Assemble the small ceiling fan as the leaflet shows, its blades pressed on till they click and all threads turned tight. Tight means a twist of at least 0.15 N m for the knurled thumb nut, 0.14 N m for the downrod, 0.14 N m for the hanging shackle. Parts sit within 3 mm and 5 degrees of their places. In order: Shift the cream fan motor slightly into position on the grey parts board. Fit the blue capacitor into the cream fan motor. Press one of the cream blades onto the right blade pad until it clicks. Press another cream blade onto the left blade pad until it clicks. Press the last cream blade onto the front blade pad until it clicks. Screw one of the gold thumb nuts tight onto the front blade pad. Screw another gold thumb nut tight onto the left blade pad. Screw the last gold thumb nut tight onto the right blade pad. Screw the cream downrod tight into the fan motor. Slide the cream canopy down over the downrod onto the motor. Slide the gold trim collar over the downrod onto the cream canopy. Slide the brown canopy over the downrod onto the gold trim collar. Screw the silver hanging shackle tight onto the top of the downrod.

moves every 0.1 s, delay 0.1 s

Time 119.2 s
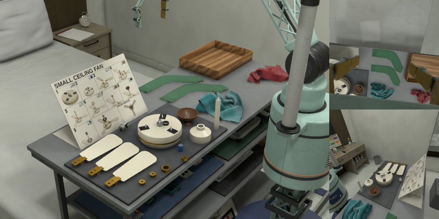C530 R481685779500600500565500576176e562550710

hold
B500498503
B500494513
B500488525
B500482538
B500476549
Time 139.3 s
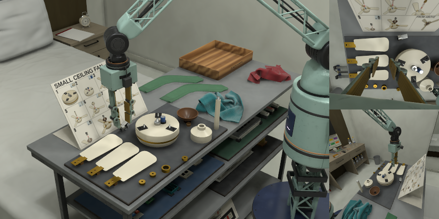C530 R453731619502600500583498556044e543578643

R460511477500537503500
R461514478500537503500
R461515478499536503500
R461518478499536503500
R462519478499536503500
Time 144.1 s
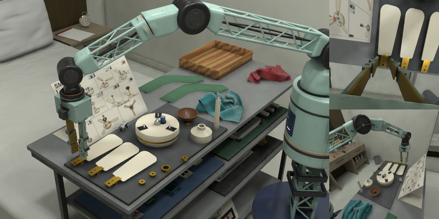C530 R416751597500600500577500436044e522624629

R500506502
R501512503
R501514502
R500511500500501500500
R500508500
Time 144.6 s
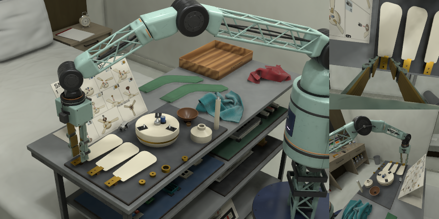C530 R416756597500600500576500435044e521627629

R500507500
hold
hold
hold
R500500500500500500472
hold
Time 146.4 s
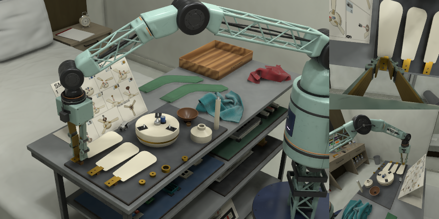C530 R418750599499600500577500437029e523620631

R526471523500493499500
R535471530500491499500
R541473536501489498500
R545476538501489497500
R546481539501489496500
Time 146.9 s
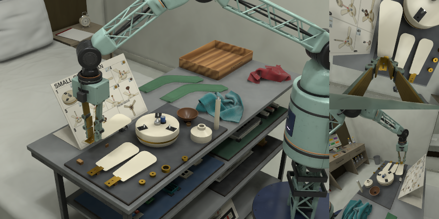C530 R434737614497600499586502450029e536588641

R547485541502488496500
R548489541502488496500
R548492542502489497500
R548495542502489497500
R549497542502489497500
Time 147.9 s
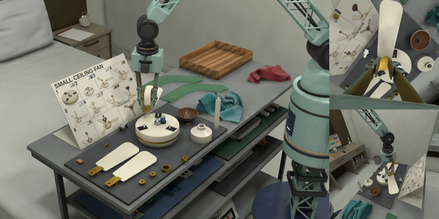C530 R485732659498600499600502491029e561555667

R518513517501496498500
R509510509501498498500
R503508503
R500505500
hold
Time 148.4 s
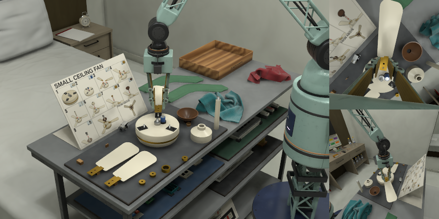C530 R492737665500600499600500496029e559556669

R500500500501499500500
hold
hold
hold
R500501500
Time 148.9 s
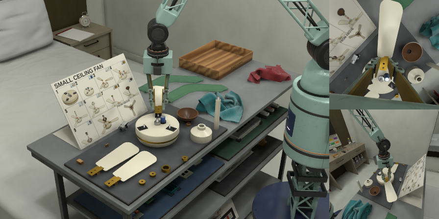C530 R492738665500600500600500497029e559556669

R500503501
R500504501
R500505500
R500505500
R500505500
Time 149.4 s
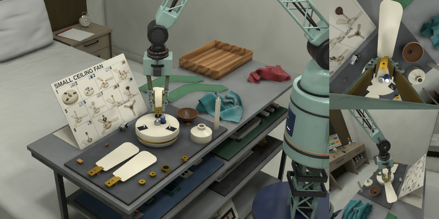C530 R492740665500600500600500497029e557558669

R501505500
R500505500
R500505500
R500504500
hold
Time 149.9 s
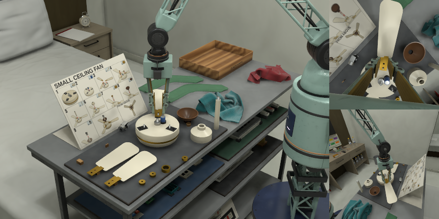C530 R492743665500600500600500497029e556559669

R500500500
R500500500
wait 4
R500502500
R500503500
R500505500
R500507501
R500508501
R500509500
R500509500
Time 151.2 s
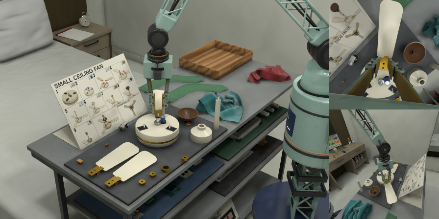C530 R492743665500600500600500497029e555559669

hold
hold
R500504501
R500501501500500500512
R500500501
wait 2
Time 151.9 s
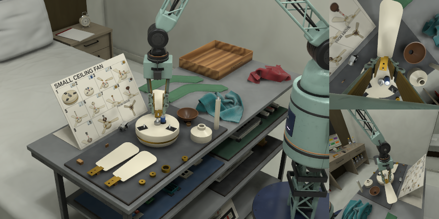C530 R492743665500600499600500497042e556559669

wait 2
R500497500
R500493500
R500486500
R498482498501501500503
R493481490500503500500
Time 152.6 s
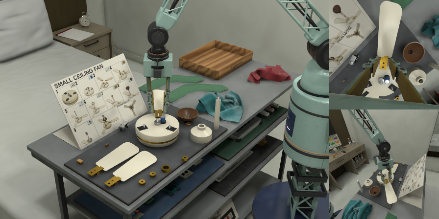C530 R492739665500600500600500497042e559556669

R486482480500504500500
R478484470500506499500
R471487461500509500500
R467493455500510500500
R465497450500511500500
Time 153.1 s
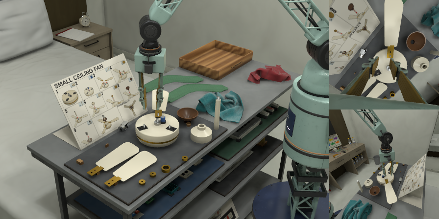C530 R481730650500600500599500485045e558558659

R463502449500511501500
R464505449499511501500
R464508450499511501500
R463510450499511502500
R464513450498511502500
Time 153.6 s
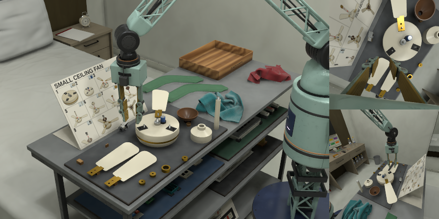C530 R462732622502600502593499464045e547573642

R464515451498511502500
R464518451499511502500
R465520451499510503500
R467522454498510503500
R470524459498510503500
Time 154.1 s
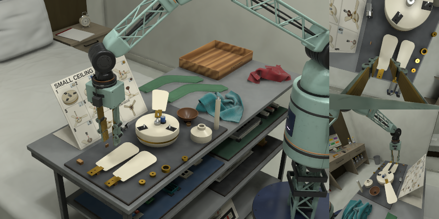C530 R444740595502600502584499446045e536596626

R476524468498508503500
R483520477498505503500
R490514487
R494509494499501502500
R498505499
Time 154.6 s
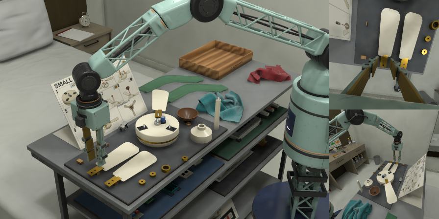C530 R434750581501600501578500437045e530611620

hold
R500500501
hold
hold
R501506500
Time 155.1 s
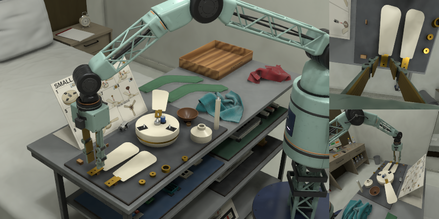C530 R434751581500600500578500437045e531610620

R501512501500501500500
R500515501
R500512500
R500508500
R500506500
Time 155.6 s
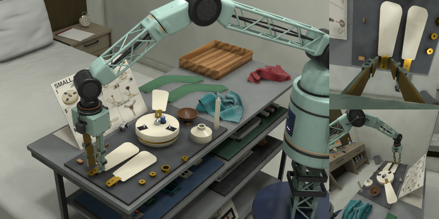C530 R434757582500600500577500436045e529614619

hold
hold
R500500500
hold
R500501500500500500471
hold
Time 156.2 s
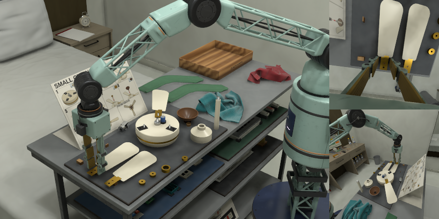C530 R434757582500600500577500436045e529614619

hold
hold
hold
hold
hold
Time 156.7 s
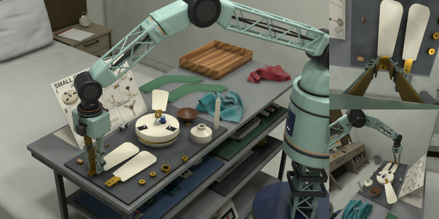C530 R434758582500600500577500436029e529614619

hold
R500495500
R501489500
R501480500500499500500
R501474501500497500500
R503470504500492499500
R506470508500486499500
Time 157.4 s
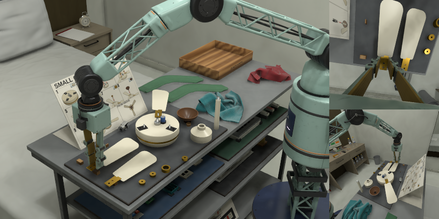C530 R435748582499600500579501439029e532606621

R510472513500478499500
R513476516501471499500
R515479519501466499500
R516481520501464498500
R517484522501463498500
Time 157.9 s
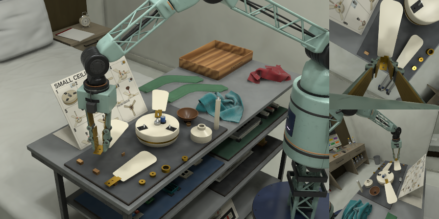C530 R441735590498600499599502487029e539590627

R517489523501463498500
R518493525501463499500
R519496525501463499500
R520497525502463499500
R519498526502462499500
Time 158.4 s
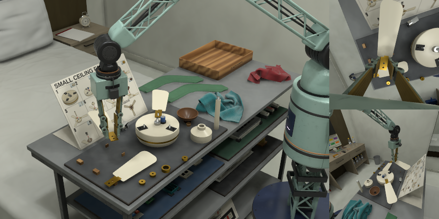C530 R451731604498600498583502556029e545578636

R520498526502462498500
R520498526501463498500
R521499526501463499500
R520500526501463500500
R520502525502463499500
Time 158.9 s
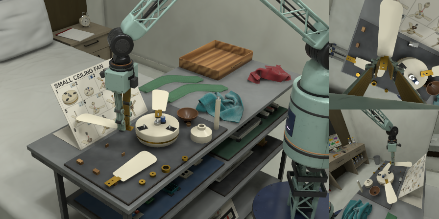C530 R461730618499600498525502597029e550569644

R519504525502463499500
R517507523502466499500
R516509520501470499500
R511511515501478500500
R508511511501485500500
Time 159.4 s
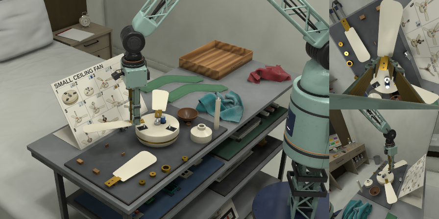C530 R470734630499600499462501592029e552566649

R504509505501492500500
R501506501
R500503500
R500502500
hold
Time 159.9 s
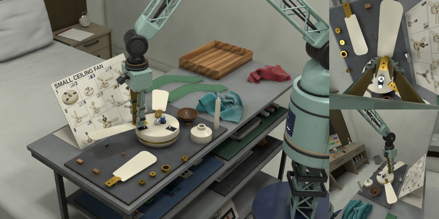C530 R472738633500600500453500588029e551567650

hold
hold
R500501500
R500503499
R500504499
R500505500
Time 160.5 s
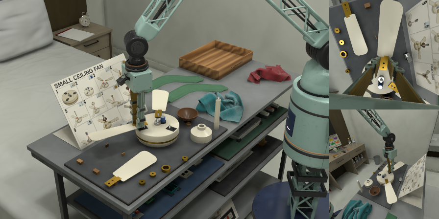C530 R472739632500600500453500588029e550568649

R500505500
R500505500
R500504500
R500505500
R500505500
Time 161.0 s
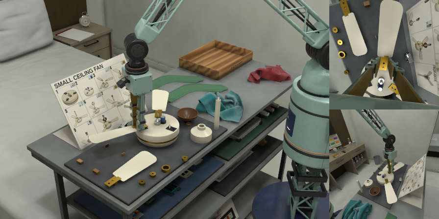C530 R472742632500600500453500588029e549569649

R500505500
hold
R500500500
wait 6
R500502500
R500503500
R500505500
R500507500
R500508500
R500510500
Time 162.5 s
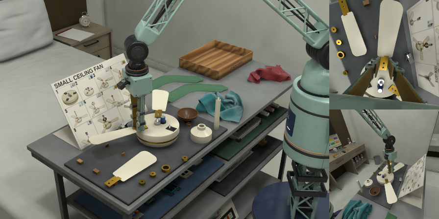C530 R472743632500600500453500588029e548570649

hold
hold
R500505500
R500501500500500500512
R500500500
hold
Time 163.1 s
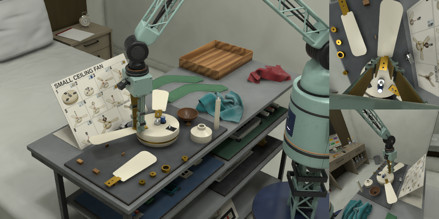C530 R472743632499600500453500588036e548570649

hold
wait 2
R500497500
R500495499
R500491499
R499488498500502500503
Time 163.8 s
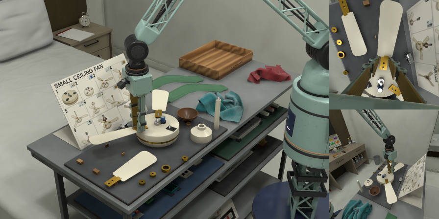C530 R472742632499600500453500588042e550569649

R498486494500507500500
R496487488500513500500
R494490481500522499500
R492492476499529499500
R491496472499533500500
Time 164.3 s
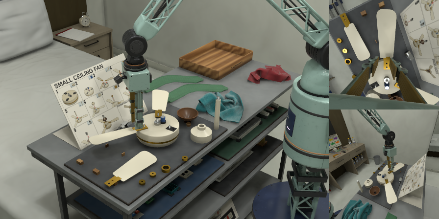C530 R470735626500600500478500597045e552567645

R491497470500534500500
R490498469500535500500
R490500469500535500500
R490501469499536501500
R490503468499536501500
